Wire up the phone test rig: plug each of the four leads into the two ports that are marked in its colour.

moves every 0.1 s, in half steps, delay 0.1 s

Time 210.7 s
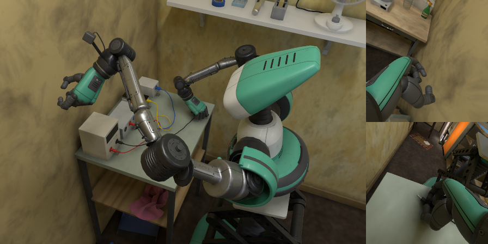C543 R537778562506599516586503449001t518535605i519559606m506544571r490540563l479539557e585700576 L423655438415546524505461592014t517473607i517433608m506456574r490460566l478461560e501656383

Rt500502500m500500497
Rm500500497r500500497
Rt500504499i500497500m500500497l500501498
R499500502t500507497i501494498m500500497r500501498
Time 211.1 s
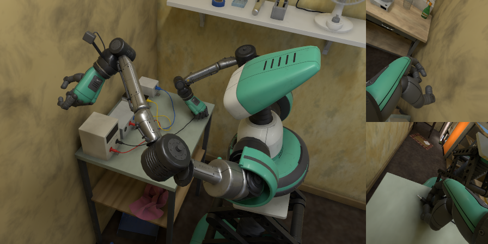C543 R537777562506599516586503449001t518535605i519558606m506544568r490540560l479539554e585700576 L423654438415546524505461592014t517473607i517433608m506456574r490460566l478461560e501656383

R499496502t500508496i501493497m500500497
R500488500t501508497i502492497r499501498l500501498
R500482500t501505498i501494498m500501498r499501498
R497476500500496500500i501495498
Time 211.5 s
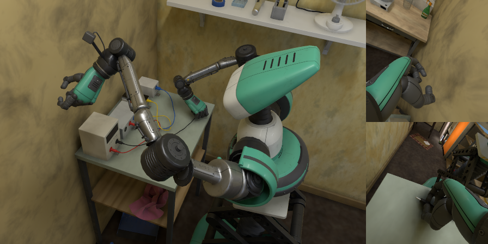C543 R537776562506599516586503449000t517537605i519557607m506544565r490541558l478541552e585699577 L423655439415546524505462592014t517473607i517433608m506456574r490460566l478461560e501656383

R493476499500488500500t500502499i500497498r500501499l500501499
R485478496501474498500r500501499
R478480495501460496500
R470482496501448496500t500504499r500501500
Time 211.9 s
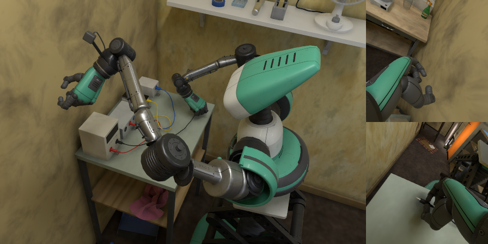C543 R535771562504598517592503460000t517536606i519557607m506545564r490542556l478542551e584698576 L423654439415546524505461592014t517473607i517433608m506456574r490460566l478461560e501656383

R465482495503442497500
R465482495503440497500e461484491
R465482495503440497500
R467484496504440495500
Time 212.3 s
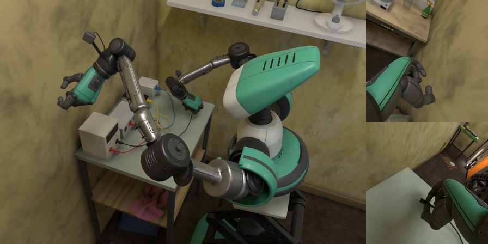C543 R528768561500598519600500500000t517537606i519557607m506545564r490543556l478542551e576696575 L423655438415546524505462592014t517473607i517433608m506456574r490460566l478461560e501656383

R467482496504440495500
R465482495503440497500e475476489
R465482495503440497500e476468488
R465482495503440497500e481472489
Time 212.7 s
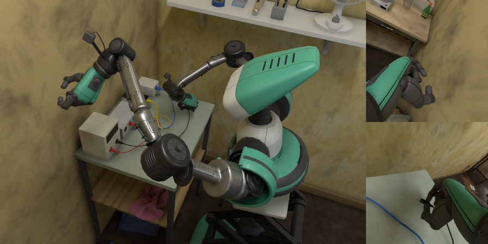C543 R520764560494598520591497541000t517537606i519557607m506545564r490543556l478542551e570693573 L423654439415546524505462592014t517473607i517433608m506456574r490460566l478461560e501656384

R464484493503442497500e486478491
R454484483503444497500
R440480468503448497500
R423482449503450497500
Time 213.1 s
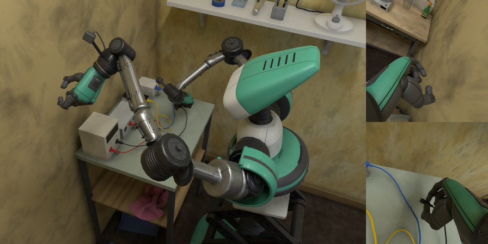C543 R511761557489598518567494574000t517537606i519557607m506545564r490543556l478542551e567688571 L423654439415546524505461592014t517473607i517433608m506456574r490460566l478461560e501656383

R411482435501454498500
R407484427501460498500
R412488421501464498500t501504499i501495498
R426498411501474498500t501505498i501494497
